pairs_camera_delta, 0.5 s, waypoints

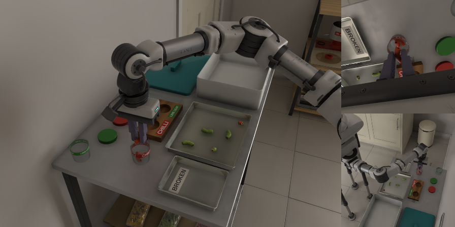R -84 61 778, 1 78 62, -93 -22 30, 14. Base. Camera 616, -1 -79 -62

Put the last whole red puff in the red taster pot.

position x=+0 y=+11 z=+9 rotation rx=-0.1 ry=-0.1 rz=+0.3 grip=-1 | base forward=+0 left=+0 turn_left=+0.0
